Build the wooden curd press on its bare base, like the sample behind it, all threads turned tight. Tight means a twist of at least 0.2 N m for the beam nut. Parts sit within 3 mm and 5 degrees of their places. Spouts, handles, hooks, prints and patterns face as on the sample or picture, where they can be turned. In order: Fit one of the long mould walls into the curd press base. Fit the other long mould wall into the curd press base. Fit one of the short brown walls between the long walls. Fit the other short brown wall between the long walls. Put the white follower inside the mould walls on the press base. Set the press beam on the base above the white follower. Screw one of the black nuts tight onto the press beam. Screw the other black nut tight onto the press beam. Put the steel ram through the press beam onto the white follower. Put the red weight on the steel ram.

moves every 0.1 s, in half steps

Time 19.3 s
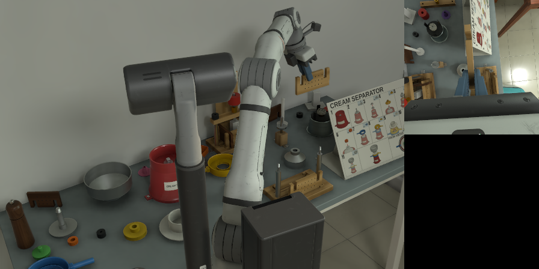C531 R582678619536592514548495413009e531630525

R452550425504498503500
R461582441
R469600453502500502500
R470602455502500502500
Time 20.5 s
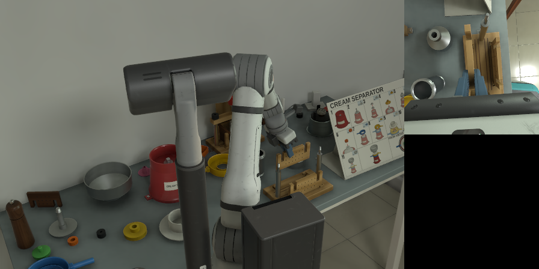C531 R564737592533593518550500413009e524621512

R495586493
R498564498
R498534500
R500514500
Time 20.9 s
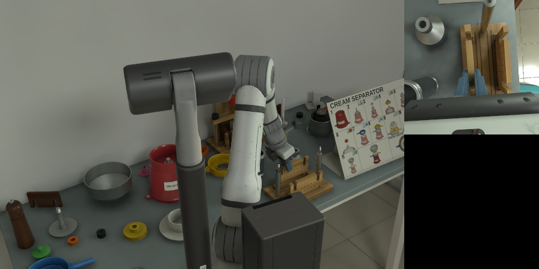C531 R563749592532593519550501414009e526625519

hold
hold
R500504502498500500500
R500510502
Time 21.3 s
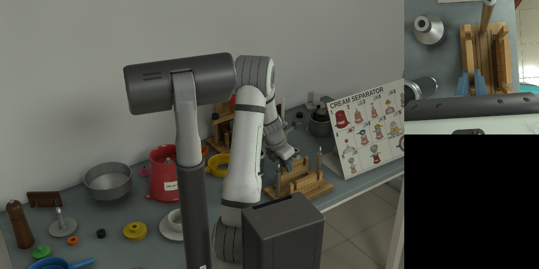C531 R564749592532593519550500414009e526626520

R500516502
R500516500
R500516500
R500516500
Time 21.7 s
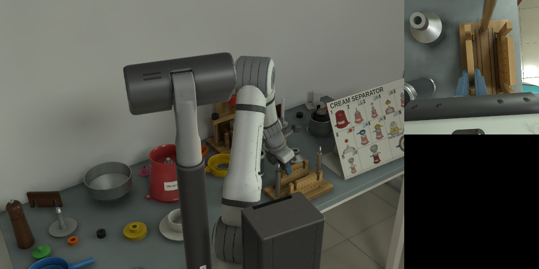C531 R563753592532593519550500414009e527627522

hold
hold
hold
hold
R500500500500502500514
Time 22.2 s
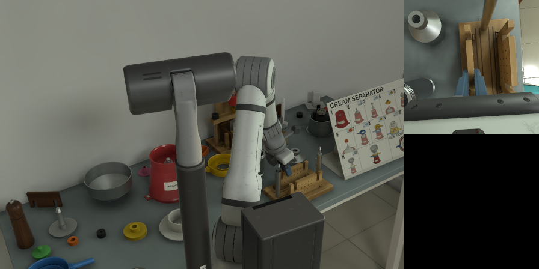C531 R564754592533593519550500414009e527628523

hold
hold
hold
R500488498
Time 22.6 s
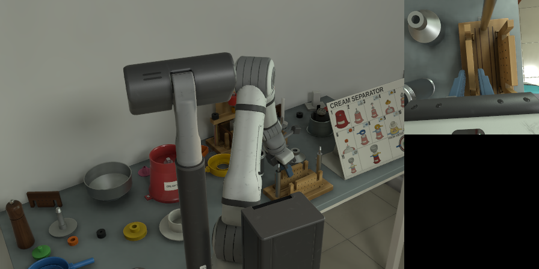C531 R563754592533593518550500413023e527628523

R500464500
R488438500500496500511
R469418500500488500500
R441420498498478500500
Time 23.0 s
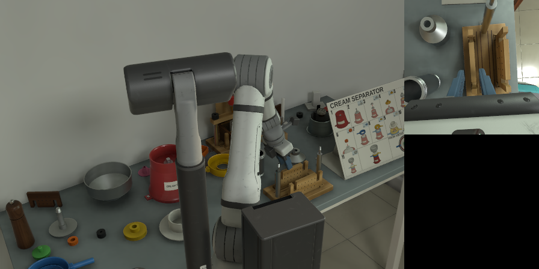C531 R561743592532593520553500415032e524623516

R415438497498470500500
R396458498496464499500
R388470498496462499500
R386472498498460500500
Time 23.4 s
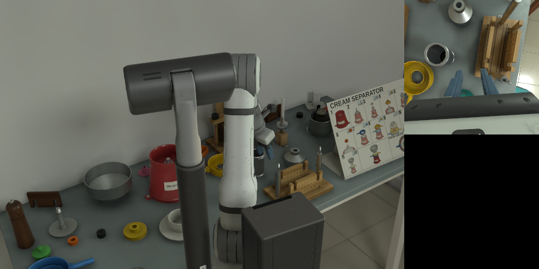C531 R541732592528593525571498430034e516618505

R387476496498460500500
R386474498498460502500
R384474497496462501500
R384474497496462501500
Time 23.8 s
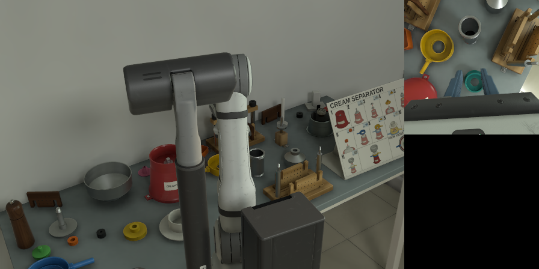C531 R521728591521593530586497449034e510616499

R384474497498460500500
R386474498498460500500
R386474498498460502500
R384476497498460502500
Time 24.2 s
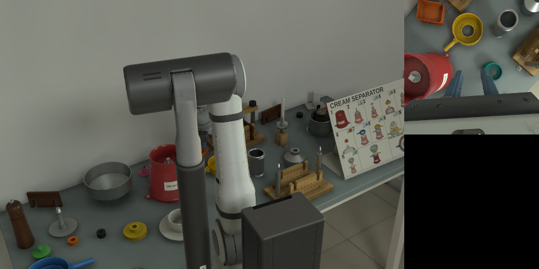C531 R494722590512594533597495478034e506615495

R385482495498460502500
R384488497496460499500
R384496497496460499500
R382500497498460502500
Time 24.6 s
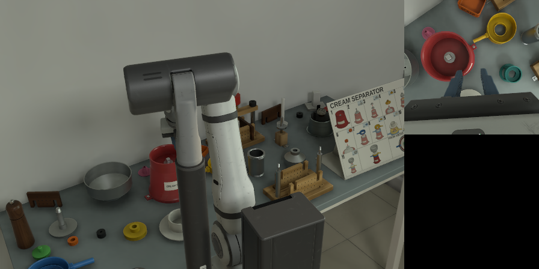C531 R471719590503594533600494506034e501616496

R385502495498460502500
R385500495498460502500
R385502495496460499500
R385506495496460499500
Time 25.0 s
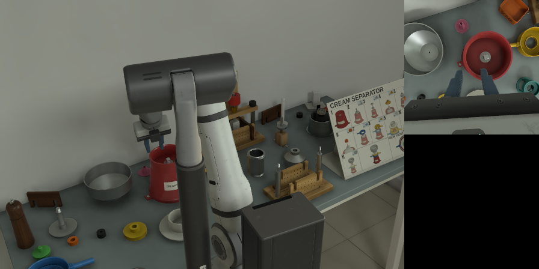C531 R447719588494595531594495534034e494618500

R385510495498460502500
R385516495498462502500
R385522493498462502500
R385528493498460500500
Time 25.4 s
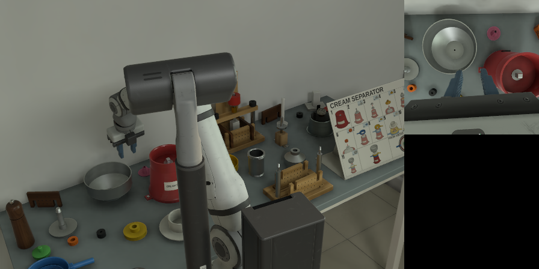C531 R423722587487596526581495558034e483623507

R387530494498460500500
R389530494498462502500
R389530494496462501500
R387530494496460501500
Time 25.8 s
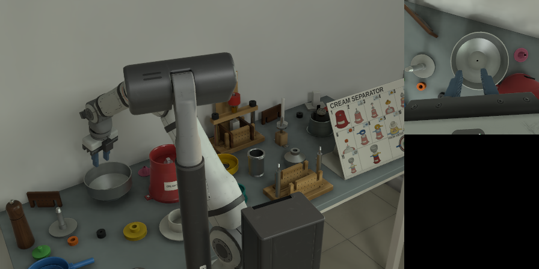C531 R400728586481596520562497578034e470631514

R387530494498460500500
R387530494498462502500
R387528492498462502500
R387530494498462502500
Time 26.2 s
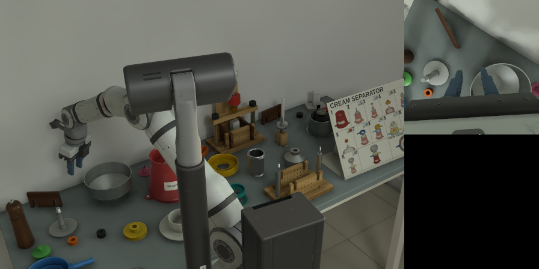C531 R377735584477597511538498592034e456644520

R389530494498460500500
R393534493498462500500
R399540494498466502500
R420546494498474502500
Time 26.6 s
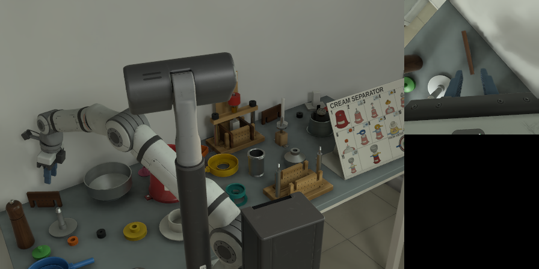C531 R355742583475597503512500599034e442664525

R451546498500484502500
R478534500500492502500
hold
R498504500
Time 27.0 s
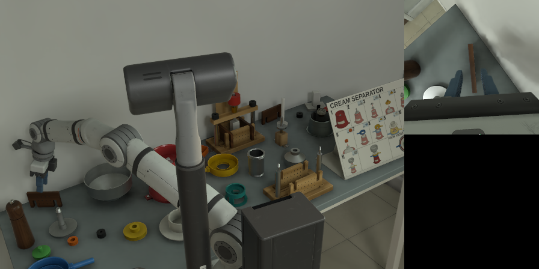C531 R349749583475597500504501600034e437676527

hold
hold
R510508502502500502500
R518518502503500507500
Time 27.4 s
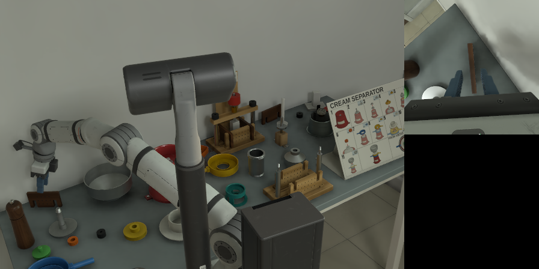C531 R350750583473596501504500600034e437674527

R516524501502500509500
R508526502501500506500
R502528500499500504500
R502524500
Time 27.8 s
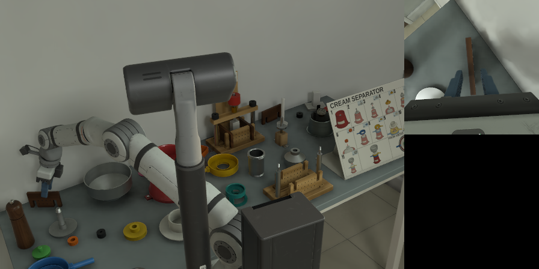C531 R351756583469595501504500600034e439671527

R502514500
R500506500
hold
R500498500500500500466
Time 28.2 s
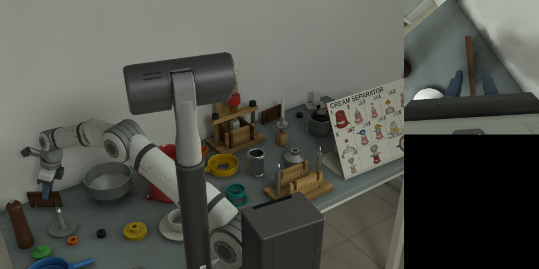C531 R351757583469595501504500600034e439672527

R500498500
hold
hold
hold
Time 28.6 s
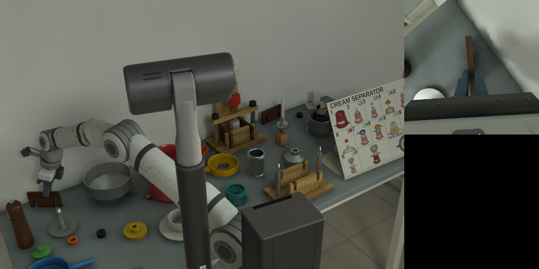C531 R351757583469595501504500600010e439672527

hold
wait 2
R500476500
R502448500
R506416499
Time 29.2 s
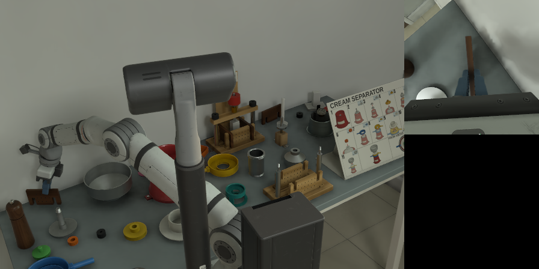C531 R351752583469595501504500600009e440670527

R519404498500502500500
R545406499500506500500
R574420498500510500500
R596440497500512500500
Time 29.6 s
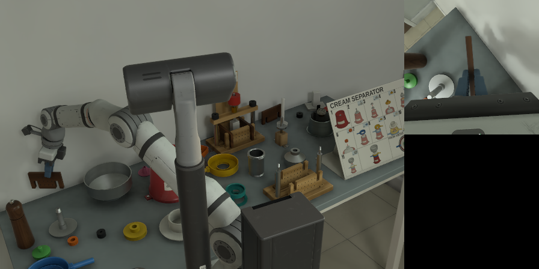C531 R359734583469595503508500600009e448656523

R607458495500514500500
R611468496500514500500
R613470496500514498500
R613468496500516498500
